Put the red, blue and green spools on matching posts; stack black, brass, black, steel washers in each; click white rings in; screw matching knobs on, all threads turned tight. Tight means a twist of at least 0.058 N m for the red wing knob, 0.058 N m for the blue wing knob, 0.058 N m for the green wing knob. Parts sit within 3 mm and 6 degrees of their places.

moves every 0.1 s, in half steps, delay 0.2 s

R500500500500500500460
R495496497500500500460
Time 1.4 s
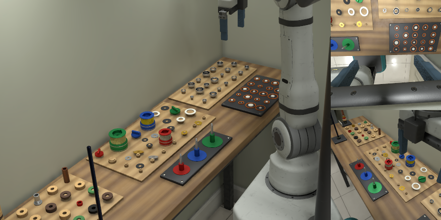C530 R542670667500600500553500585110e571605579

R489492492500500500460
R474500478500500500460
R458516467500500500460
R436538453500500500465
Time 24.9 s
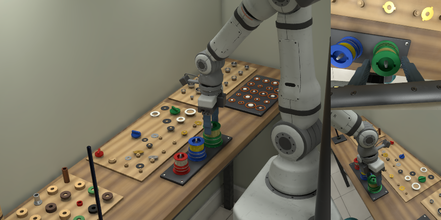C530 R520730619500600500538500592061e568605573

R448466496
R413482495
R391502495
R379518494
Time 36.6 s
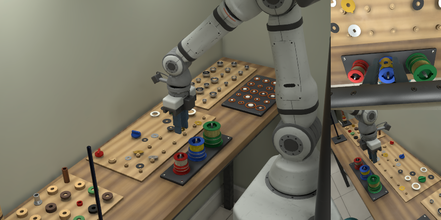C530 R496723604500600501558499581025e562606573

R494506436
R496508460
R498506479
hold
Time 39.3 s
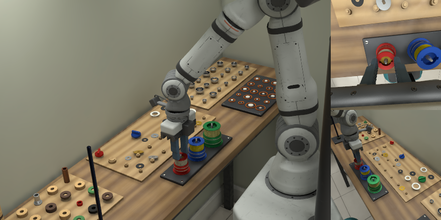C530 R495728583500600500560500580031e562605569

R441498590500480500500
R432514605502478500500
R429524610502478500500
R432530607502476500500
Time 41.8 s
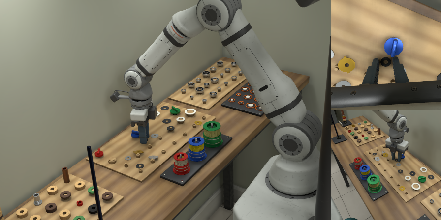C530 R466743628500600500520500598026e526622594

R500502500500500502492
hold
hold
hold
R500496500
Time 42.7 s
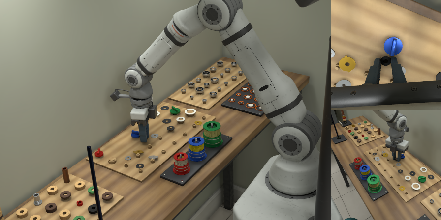C530 R466741628500600500520500598020e528621593

R536434444
R550442422
R558452412
R561466408
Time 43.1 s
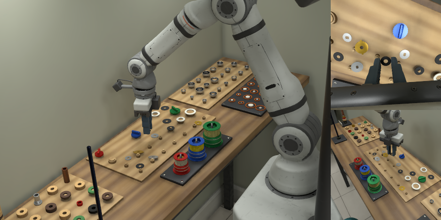C530 R472728618499600500520500598020e539613584

R561476406
R561484406
R561490406
R555498417
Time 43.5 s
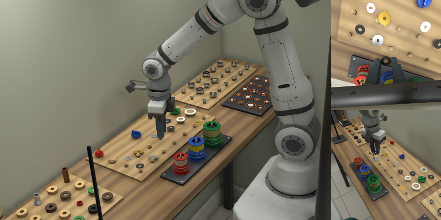C530 R483723602499600500520500598020e551608576

R544504431
R530506453
R518506471
R511504486
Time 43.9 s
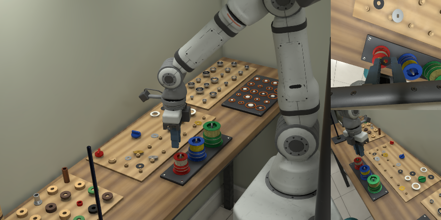C530 R493723585499600500520500598020e565605569

hold
R500500498
hold
hold
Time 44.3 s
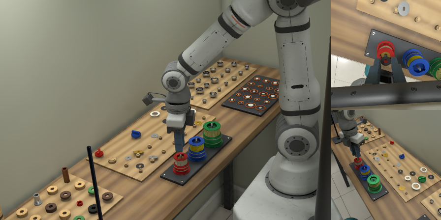C530 R495723583500600500520500598020e566605568

R502508500
R502518498
R502530498
R502534500
R500528500
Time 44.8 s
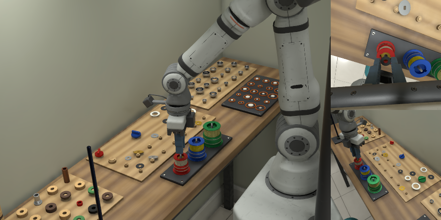C530 R495726583500600500520500598020e563605569

R500516500
hold
hold
R500502500500500500506
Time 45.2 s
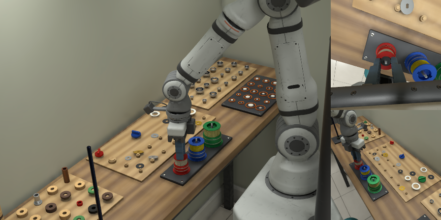C530 R495730583500600500520500598020e560606569

hold
hold
hold
R500500500
R500490500
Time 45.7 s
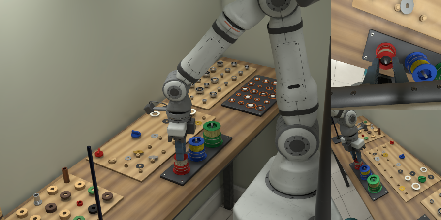C530 R495730583500600500520500598026e560606569

R498478502500496500500
R480470510500482500500
R455472522500466500500
R426490534500450500500
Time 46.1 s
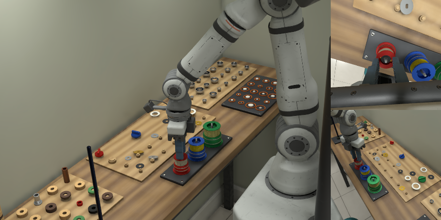C530 R495728583500600500518500598026e562605569

R406506544500442500500
R397520549502438500500
R396526551502436500500
R401532546502434500500
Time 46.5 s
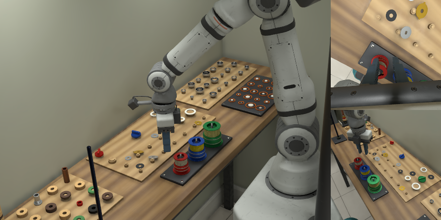C530 R480726590500600499484501599026e547609574

R406536544500434500500
R422534535500436502500
R442528527502440502500
R464520517502446502500
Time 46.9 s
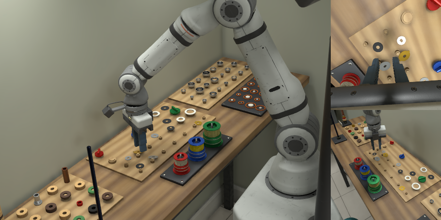C530 R460733600501600500442501582026e529617580

R480512510502454500500
R491506504500470500500
hold
hold
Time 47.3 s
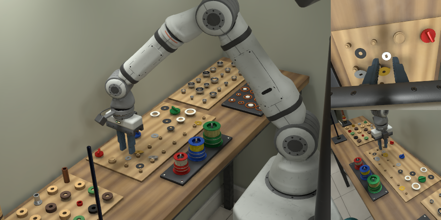C530 R453737603500600500417500556026e524620582

hold
hold
R502510498
R504520499
R502530498
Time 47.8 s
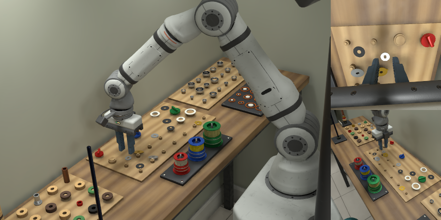C530 R453737603500600500416500554026e523620582

R500530500
R500524500
R500514500
hold
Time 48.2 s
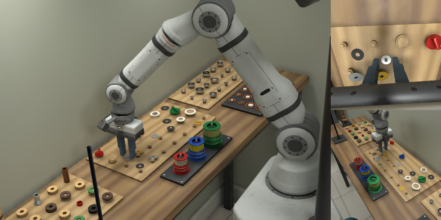C530 R454742603500600500416500554026e521622582

R500502500
hold
hold
R500502500500500500492
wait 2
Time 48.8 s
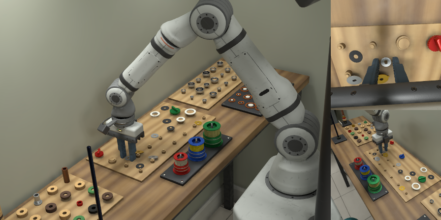C530 R454743603500600500416500554026e520623583

hold
R500496500
R500484500500500502497
R507464497
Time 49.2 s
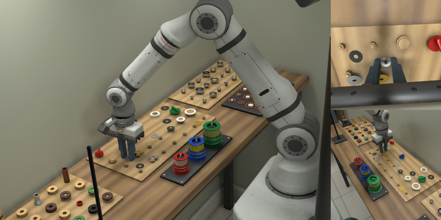C530 R454743603500600500416500554020e520622583

R516442493500504500500
R538430483500506500500
R567430469500506500500
R592440457500508500500
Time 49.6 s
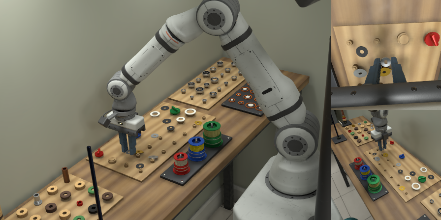C530 R457734601500600500417500556020e528618580

R604452449500508500500
R606468448500508498500
R608480448500508498500
R599492454500508498500
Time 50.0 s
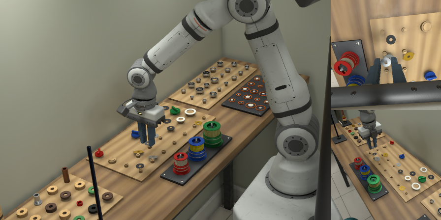C530 R476724592499600500420499560020e549608573

R581500463498508500500
R556504474498508500500
R534506484
R516504491500504498500
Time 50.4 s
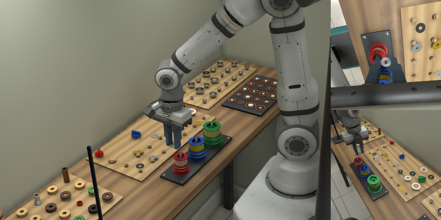C530 R493723584499600500424499565020e564605569

hold
hold
hold
R502508500500498500500
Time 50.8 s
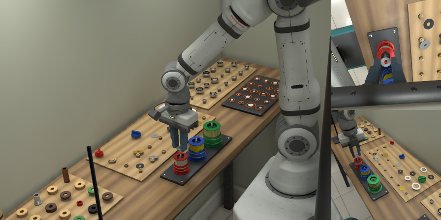C530 R495723583500600500425500566020e565605568

R502518498500496500500
R500530498
R500534500
R500528500
R500516500
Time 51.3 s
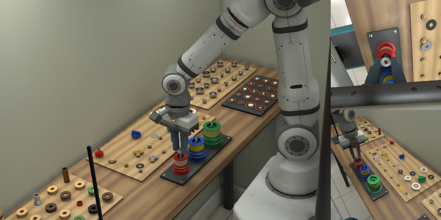C530 R495727583500600500424500565020e561605569

hold
hold
R500500500500500500514
hold
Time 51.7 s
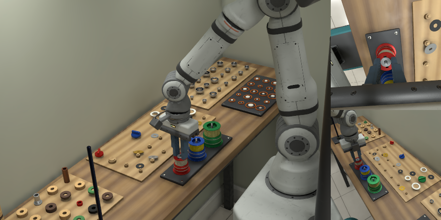C530 R495730583500600500424500565020e560606569

hold
hold
hold
R500490500
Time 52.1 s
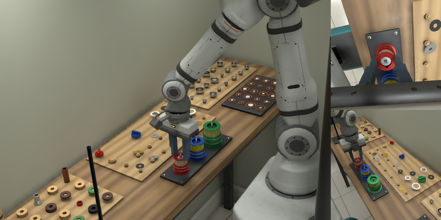C530 R495730583500600500424500565034e560606569

R501478504500504500500
R498468522500516500500
R495470546500532500500
R489482577500546500500
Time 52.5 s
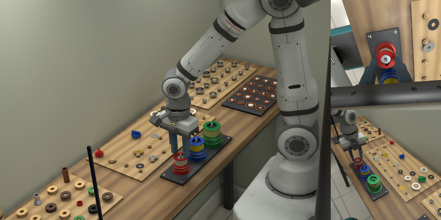C530 R495727584500600500427500568034e562605569

R486496599500552500500
R484508613500556500500
R483514615500560500500
R486518613500562500500
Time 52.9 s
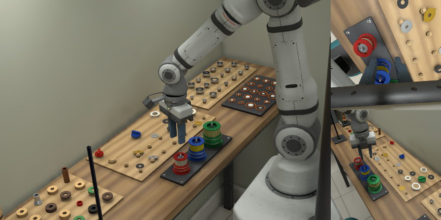C530 R492725602500600500453500589034e558606574

R486522613502564500500
R486526609502562500500
R486528603502562500500
R487526585500558500500
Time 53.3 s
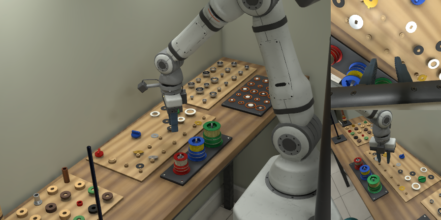C530 R490728622500600499490500599034e551609582

R491524566500556500500
R494518542502550500500
R497512524502542500500
R498504510502526500500
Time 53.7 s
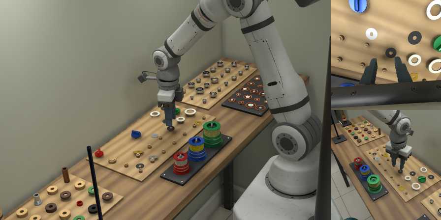C530 R488734639500600499533501594034e542614594

hold
hold
hold
R500510500
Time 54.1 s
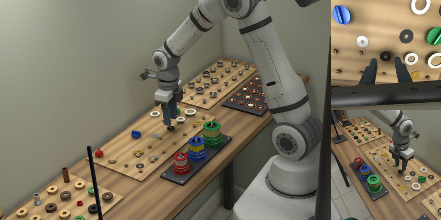C530 R488735640500600500544500590034e542615594

R498520500
R498530500
R498532502
R500524500
R500516500
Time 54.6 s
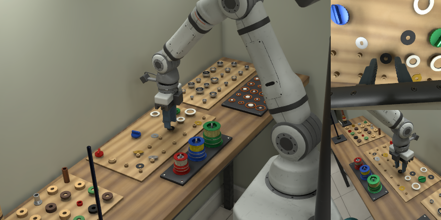C530 R487738640500600500544500590034e540616596

hold
hold
hold
R500500500500500500488
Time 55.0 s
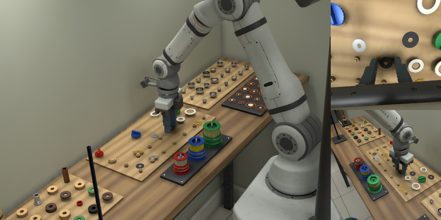C530 R487742640500600500544500590034e538617597

hold
hold
hold
R502496500
R502486500
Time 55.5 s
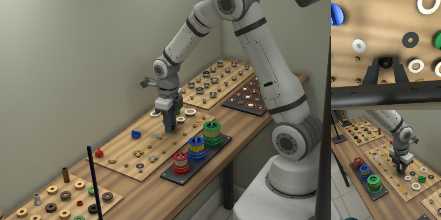C530 R487742640500600500544500590025e538617597

R502472498500500500496
R504452489
R511438476
R526430450
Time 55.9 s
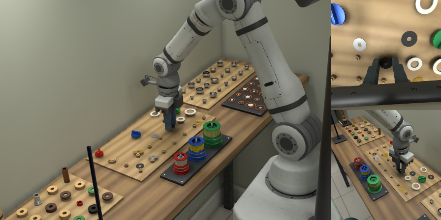C530 R487738640500600500544500590025e541615595

R540434424
R550446404
R553460396
R553474396
